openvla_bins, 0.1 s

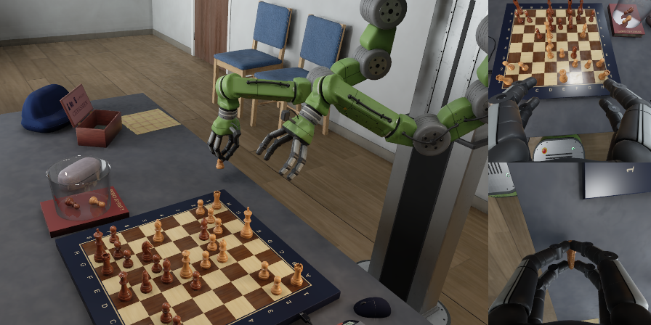R -73 -27 1584, -12 85 51, -86 16 -48, 0, tips 18 -6 146, 18 7 146, -18 14 146, -18 -9 147. L 87 2 1282, -59 80 10, -49 -45 75, 103, tips 18 60 146, 18 -59 147, -18 -59 147, -18 59 147. Camera 838, 5 -88 -47

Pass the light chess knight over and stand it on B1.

136 135 111 127 155 136 0 128 128 128 128 128 128 128 128 128 128 128 128 132 132 135 121 124 139 211 128 128 128 128 128 128 128 128 128 128 128 128
